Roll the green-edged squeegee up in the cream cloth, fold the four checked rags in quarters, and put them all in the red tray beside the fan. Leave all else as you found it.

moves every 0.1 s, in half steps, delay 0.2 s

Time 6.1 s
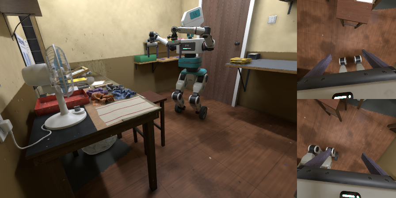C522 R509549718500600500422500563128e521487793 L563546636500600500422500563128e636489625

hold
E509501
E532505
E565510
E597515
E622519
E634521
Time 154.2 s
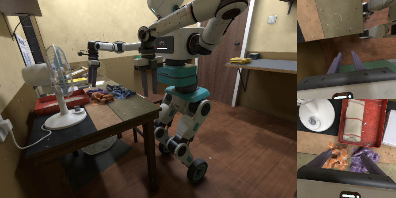C522 R394567496480597487447500585120e434510574 L497561413500600500584500554040e560476376

R585482520508500486500
R586482521509500487500
R586482521509500487500e504486506
R583484519508500486500
R565486514507500488500
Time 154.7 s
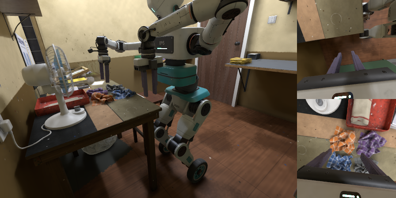C522 R417562501492600495447500585120e435508578 L497561413500600500584500554040e560476376

R543490510505498491500
R522496504
R508500501
hold
R500500500
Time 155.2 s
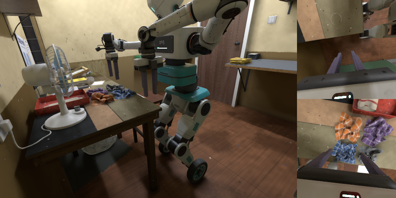C522 R432559505500600500446500584120e436506579 L497561413500600500584500554040e560475376

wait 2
R501504496500494500460
R503510493500486500460
R504514491500476500460
R504516489500472500460
R505518487500470500460
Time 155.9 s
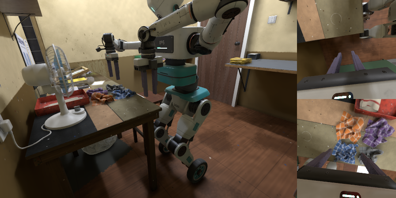C522 R432560504500600500442500582114e435506578 L497561413500600500584500554040e560475376

R505518487500468500460
R504518489498468499460
R502518488498470499460
R503518486500470500473
R505518487500470500500
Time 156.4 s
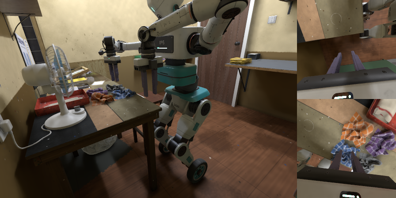C522 R434564501501600500421500561027e434509575 L497561413500600500584500554040e560475376

R505516487500470500500
R505516487500468500500e496500488
R505518487500468500500
R504518489499470502500
R504518489500470500500
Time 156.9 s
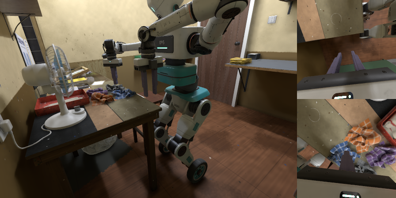C522 R435569497501600500407501536000e433510572 L497561413500600500584500554040e560475376

R505518487498470499500
R505518487498470499500
R504518489500470500500
R504518489500470500500
R505518487499470502500
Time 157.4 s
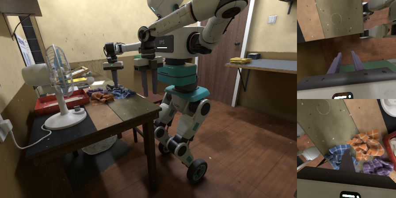C522 R436574494501600500400501507000e433512569 L497561413500600500584500554040e560475376

R504522489499470502500
R503528493500472500500
R501538498500474500500
R500542500500476500500
R499542502500480500500
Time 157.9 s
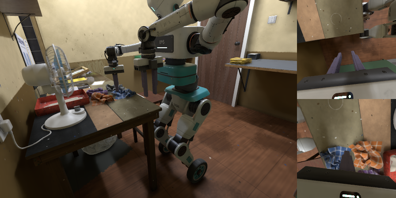C522 R437580491500600500402500478000e432515566 L497561413500600500584500554040e560475376

R497540501498484499500
R499536502500490500500e500508504
R499528502e499504502
R499518502
R499512502
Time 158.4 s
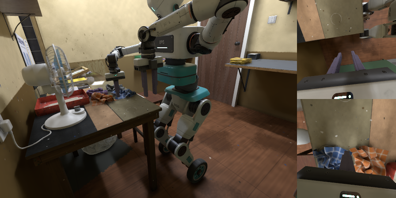C522 R437592491501600500408501462000e432519566 L497561413500600500584500554040e560475376

R500508500
hold
R500500500
hold
hold
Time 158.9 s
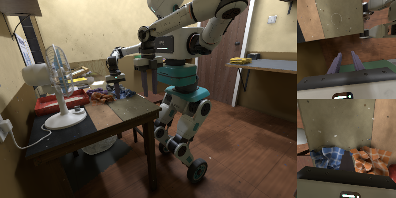C522 R437595492501600500408501462000e433520566 L497561413500600500584500554040e560475376

R500502500
R500504500
R500506500
R500508500
R501510498500498500500
R506508496500496500500
R512508492498494499500
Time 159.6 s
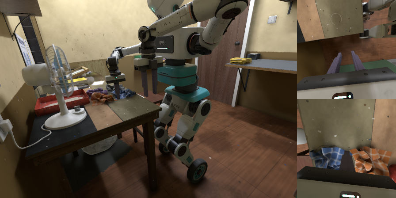C522 R437595492500600500408500462000e433520566 L497561413500600500584500554040e560475376

R520508486499490497500
R525506480501486498500
R526506478501486498500
R526506476500484500500
R526506471500480500500
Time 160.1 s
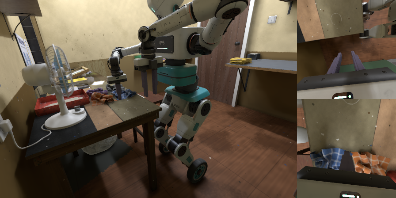C522 R441595488500600500411500454000e432521563 L497561413500600500584500554040e560475376

R526506467501478498500
R526506467499480497500
R526506467498480499500
R526506467500478500500
R522506472501480498500
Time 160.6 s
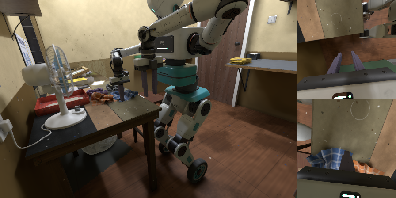C522 R447595480500600500421500439000e431522554 L497561413500600500584500554040e560475376

R517506479499486497500
R511506487498492499500
hold
R503506497
hold
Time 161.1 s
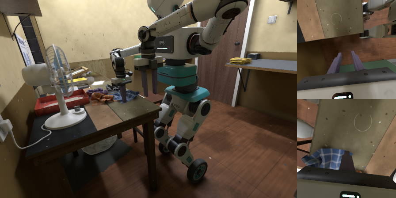C522 R451595474500600500430500429000e431523547 L497561413500600500584500554040e560475376

hold
hold
R502494501501500498535 L488504508500494500500
R502480501 L476510518500486500500
R498464499 L466514528500480500500
R498452499 L459516534500474500500
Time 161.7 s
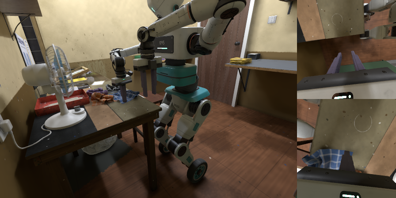C522 R451594474501600500430501429000e431523546 L495562414500600500582500557040e559475376

R500450500 L456518537500472500500e439488526
R497452503500502500500 L455518538500472500500
R483464521500512500500 L454516547499472502500
R470474538500522500500 L452516557499474502500
R463482546500526500500 L450516562500474500500e430496544
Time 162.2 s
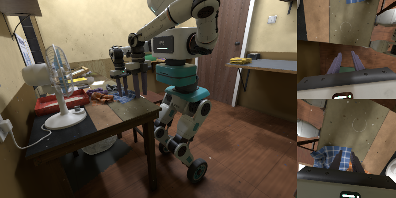C522 R451582475501600500428500430035e430518547 L484566424501600500566500575040e543473382

R462482548501526498500 L450516562502472501500e432498549
R462482548503526499500 L451516560501474503500e438502549
R462484549502526501500 L454514559499476502500
R461490558500524500500 L458512554500480500500
R457498567500522500500 L462512548502484501500
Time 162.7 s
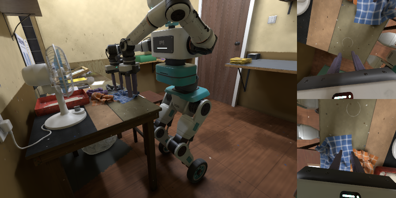C522 R441576488501600500414501450035e431514561 L470571441500600500545500589040e524473395

R456502569502522501500 L464514542502486501500
R455500566502522501500 L464512542499486502500e464510542
R455500566500522500500 L466512545499486502500e467506545
R457502567500520500500 L466512543502486501500e469512542
R466502554502516501500 L473510532502490501500
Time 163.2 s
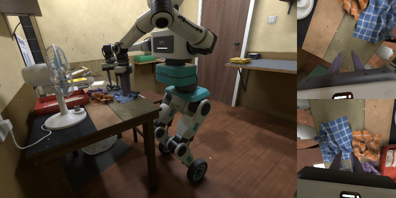C522 R429575506501600500405501470035e436513578 L460574454500600500530500595040e512476406

R478500534502512501500 L481506523499494502500
R489500517 L491504512499496502500
hold
R500500500
hold
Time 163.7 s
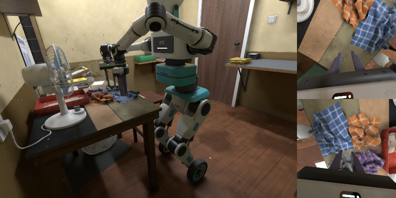C522 R422576516501600500402501481035e441512588 L455576460500600500523500597040e506479415

hold
hold
hold
L498498499
L499498497
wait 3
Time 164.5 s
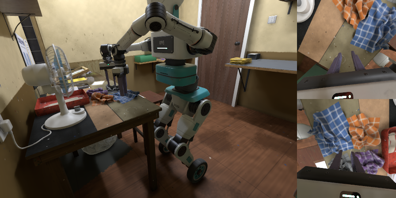C522 R422576516501600500402501480035e441512588 L455576460500600500523500597040e507479414

L492512514500492500500
L485526528500484500500
L477540543500478500500
L472546549500474500500
L477546543500476500500
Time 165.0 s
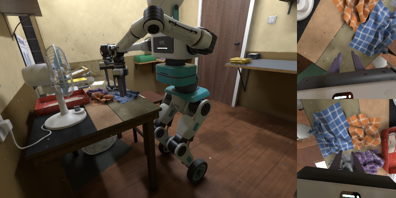C522 R422576516501600500402501480035e441512588 L453580464500600500515500599040e504481417

L484542530500484500500e480544524
L492538516500492500500e488548504
L496534505e494542493
L498524499e498524493
L500516500501500503500e500510496
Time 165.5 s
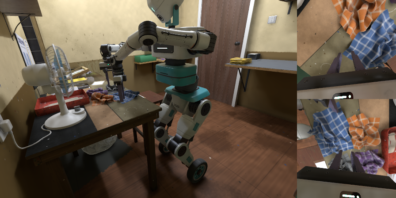C522 R422576516501600500402501480035e441512588 L448591473501600500500500600040e498492426

hold
L500502500
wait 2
L500502500
L500506500
L500508500
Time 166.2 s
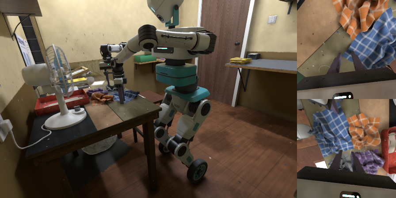C522 R422576516501600500402501480035e441512588 L448594473500600500500500600040e497496425

L500506500
L500508500
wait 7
L500508500500500500495
hold
hold
L500506500
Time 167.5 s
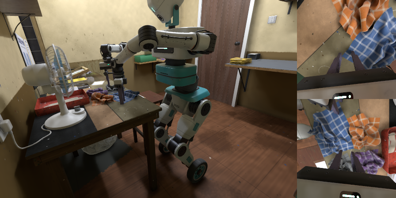C522 R422576516501600500402501480035e441512588 L448595473500600500500500600040e497497425

L501506498498500499495
hold
L503508499500500500495
hold
L501508498500500500495
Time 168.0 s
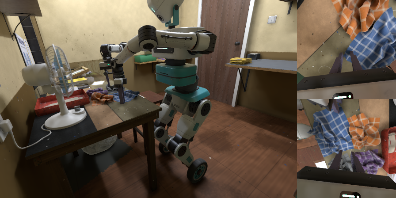C522 R422576516501600500402501480035e441512588 L448595473500600500500500600030e497497425

L501506498
L501506498498500499495
hold
L503508499500500500495
hold
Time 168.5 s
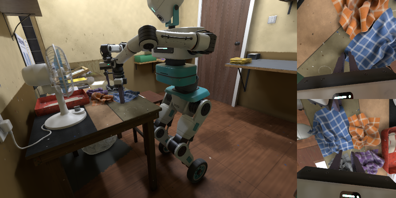C522 R422576516501600500402501480035e441512588 L448595473500600500500500600016e497497425

L501508498499500497497
L501506498
L503506499500500500497
hold
hold
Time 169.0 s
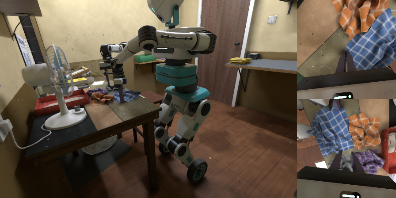C522 R422576516501600500402501480035e441512588 L448595473500600500500500600006e497497425

hold
L501508498
hold
hold
hold
hold
L501506498
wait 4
R501500498500500500505 L506502496498500499500
R502500494 L510494491
R505500493 L515486489
R506500490 L518478488
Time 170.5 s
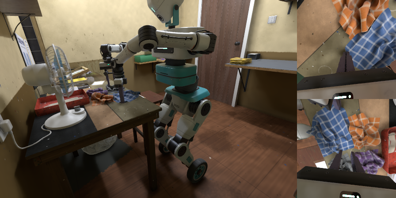C522 R422576516501600500402501480035e441512588 L448595473500600500500500600003e498496425

R509500487500504500500e494494489 L524478483
R511500483500510500500 L528480477
R514500480500514500500 L537484471499500497500
R516500476500514500500 L540484468
R516500476500516500500 L543486467e524474464
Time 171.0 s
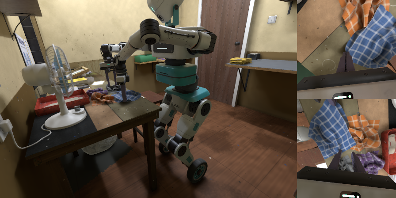C522 R424575513501600500401501484040e439512586 L454590468500600500500500600003e501491418

R516500476500516500500 L543486467e528470466
R515500473500516500500 L541488466
R514500469500516500500 L538490463
R515500467500518500500 L536496458
R516500465500518500500 L534500457
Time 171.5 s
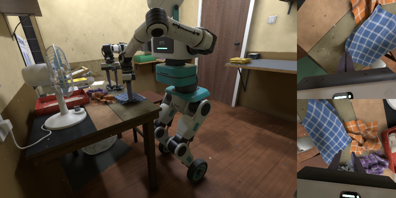C522 R429576506501600501400501499040e437513580 L465586459500600499500501600003e508484408

R514500463498518499500 L532500457
R514500465498518499500 L531500458e531486469
R511500472500514500500 L526500465
R507500481500508500500 L518500477
R502500490500504500500 L509500488
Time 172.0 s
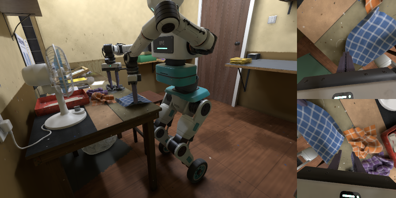C522 R433575496501600500401501516040e433514571 L474585447500600500500500600003e517481398

R501500496
hold
hold
hold
hold
